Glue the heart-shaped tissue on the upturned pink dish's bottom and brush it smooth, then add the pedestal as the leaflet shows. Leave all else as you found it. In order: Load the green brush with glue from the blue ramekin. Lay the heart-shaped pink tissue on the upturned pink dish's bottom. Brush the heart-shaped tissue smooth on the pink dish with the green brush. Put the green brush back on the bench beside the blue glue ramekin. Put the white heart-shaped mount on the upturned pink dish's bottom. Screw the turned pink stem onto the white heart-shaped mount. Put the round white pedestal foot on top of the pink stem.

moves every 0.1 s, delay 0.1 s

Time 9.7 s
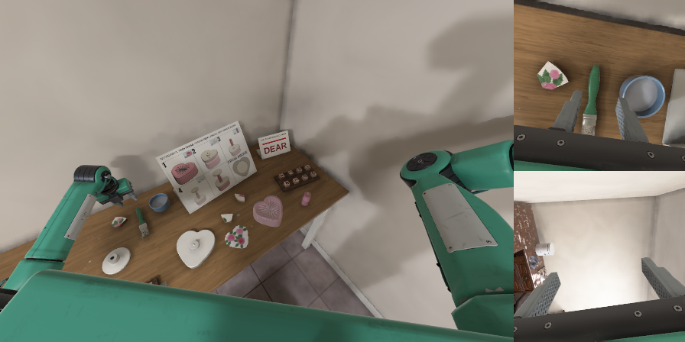C548 R664503227560497420508401509110e602579316 L362668356494598517584496554046e368626255

hold
hold
L501498499
R502500497
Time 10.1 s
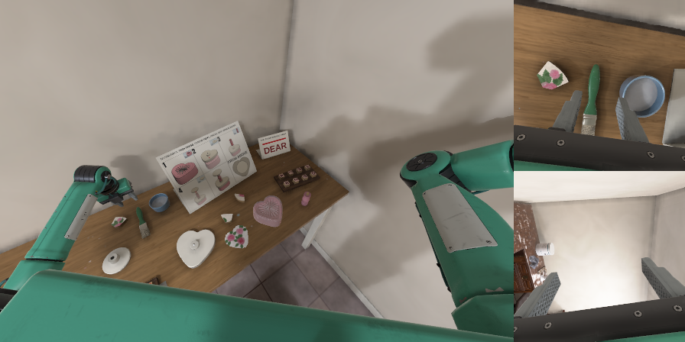C548 R664503227560498420508401509110e602579316 L362668356494598517584496554046e368626255

hold
hold
hold
hold
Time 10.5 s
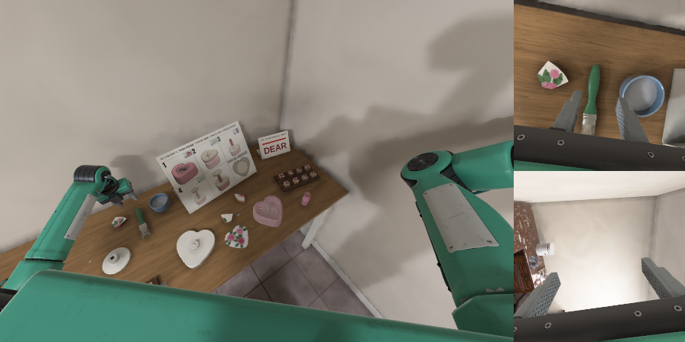C548 R665503227560498420508401509110e602579316 L362668356494598517584496554046e367626255

R493487504493501496500 L496507500499498502500
R486475509487503493500 L492513500497496503500
R484472513485505492500 L494509500498497502500
R484472515485505492500 L498502499
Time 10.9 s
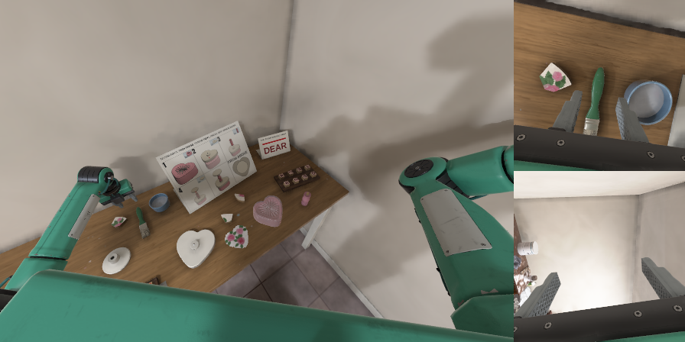C548 R660496230557483419502402522110e603583315 L360671357491599514582500557046e368626256

R483474516485504492500
R482476518484504492490
R481478521484504492500 L500499499
R481479524485503492491e509524484
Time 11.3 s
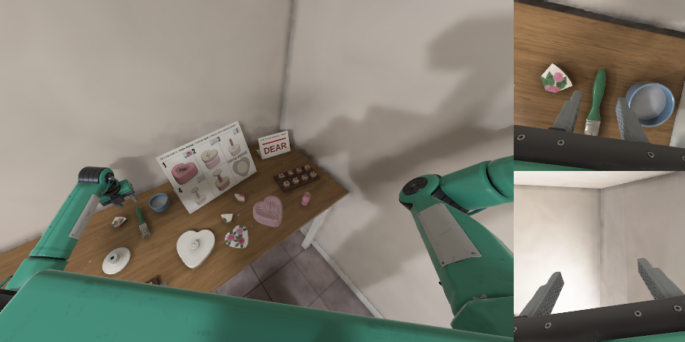C548 R652485239548458423493411544100e606592310 L360672357490598514582500557046e368626256

R481481527485503492500e509523483
R480482528484503492492e509522483
R480484530484502492500e509521482
R479487531484502492492e508520482
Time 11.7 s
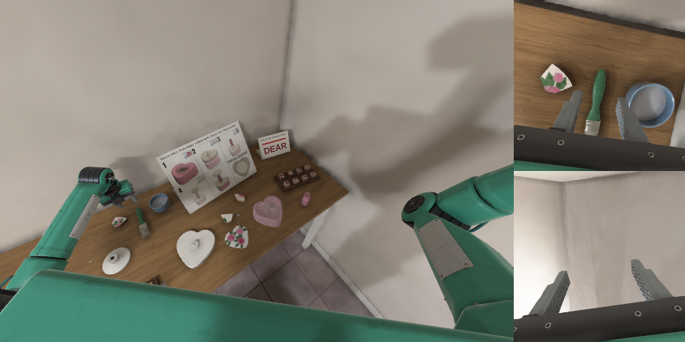C548 R643477252539436434485425564084e609602303 L360672357490598514582500557046e368626256

R478490532484503492500
R478492534484503491500
R478494536484502491500
R478497537484501492500
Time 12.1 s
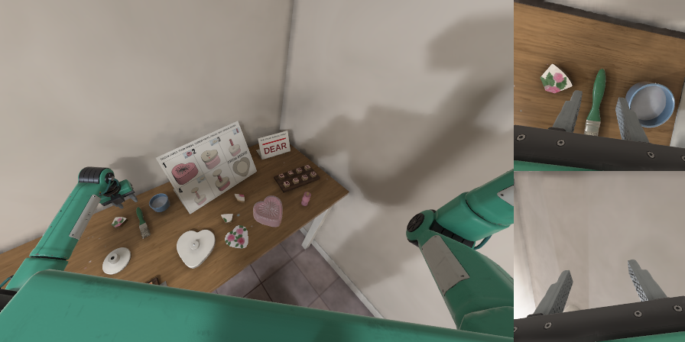C548 R633473267527417451479445581076e613610296 L360672357490598514582500557046e368626256

R477500537484501492500e508515480
R477503538484501492500e510514478
R477506538485501492500e509513479
R477508539484501492500e508512480
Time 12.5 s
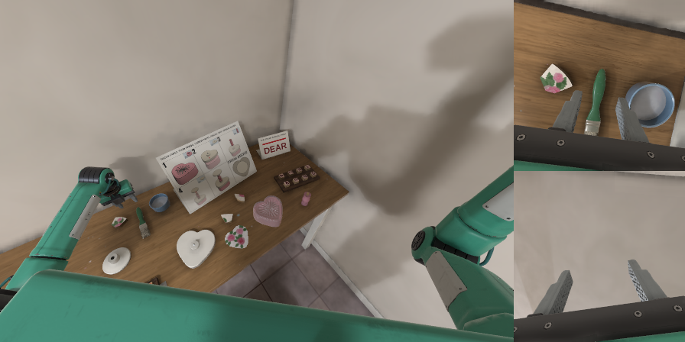C548 R623473285516405472475469592076e616617288 L360672357490598514582500557046e368626256

R477511539484501492500e508512479
R476515538484500492500e508511479
R476518537484500492500e507511479
R477520537484500492500
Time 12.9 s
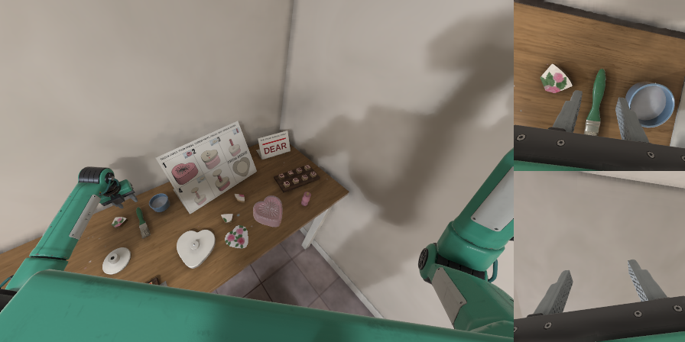C548 R612479303504400496474495596076e618622279 L360672357490598514582500557046e368626256

R477523537484500492500
R476527537484500492500
R477530535484499492500
R477532534484499492500
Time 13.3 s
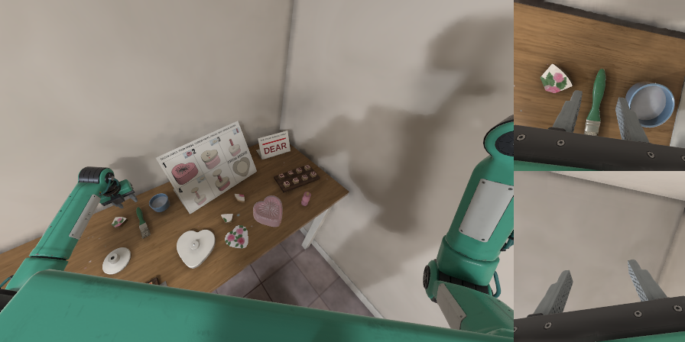C548 R601491320492402521475522594076e619627271 L360672357490598514582500557046e368626257

R478535532484500492500
R477537531483500492500
R477540528483499493500
R478542526484499493500
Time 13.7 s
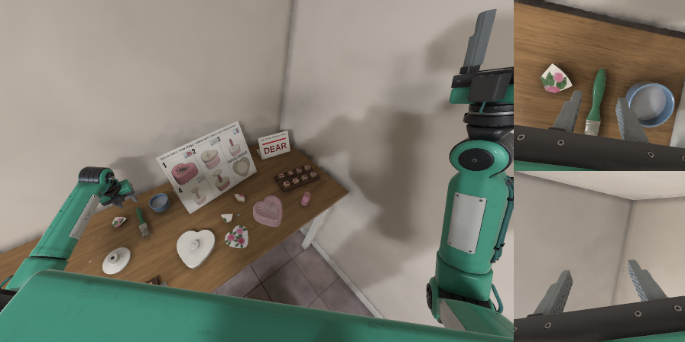C548 R590507335481412544478548585076e619632263 L360672357490598514582500557046e368626257

R478545524484498492500
R479547521484498492500
R480548518484499493500e495510481
R480550517484499493500e491511483
